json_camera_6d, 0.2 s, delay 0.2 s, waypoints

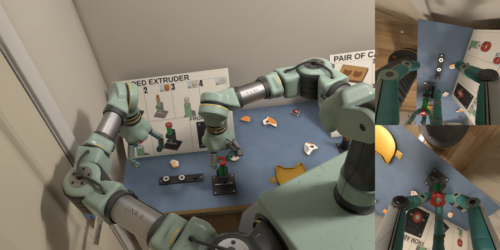R 104 108 1150, 14 67 73, -98 19 1, 26, tips 0 -22 145, 17 15 145, -14 12 146. L -138 84 1149, 14 67 73, -63 -50 59, 79, tips 0 48 147, 41 -24 147, -41 -24 147. Base. Camera 1079, -14 -67 -73
{"right": {"position": [0.104, 0.108, 1.150], "rotation": [0.132, 0.717, -0.684, -0.982, 0.190, 0.010], "gripper": 0.026, "thumb": [0.000, -0.022, 0.145], "index": [0.017, 0.015, 0.145], "middle": [-0.014, 0.012, 0.146]}, "left": {"position": [-0.138, 0.084, 1.149], "rotation": [-0.761, 0.545, -0.353, -0.633, -0.503, 0.588], "gripper": 0.079, "thumb": [0.000, 0.048, 0.147], "index": [0.041, -0.024, 0.147], "middle": [-0.041, -0.024, 0.147]}, "base": [0.000, 0.000, 0.000]}

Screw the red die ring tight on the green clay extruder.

{"right": {"position": [0.112, 0.110, 1.147], "rotation": [0.355, 0.642, -0.679, -0.923, 0.358, -0.144], "gripper": 0.026, "thumb": [0.000, -0.024, 0.145], "index": [0.018, 0.015, 0.145], "middle": [-0.015, 0.013, 0.146]}, "left": {"position": [-0.137, 0.084, 1.148], "rotation": [-0.761, 0.542, -0.357, -0.634, -0.500, 0.590], "gripper": 0.079, "thumb": [0.000, 0.048, 0.147], "index": [0.041, -0.024, 0.147], "middle": [-0.041, -0.024, 0.147]}, "base": [0.000, 0.000, 0.000]}
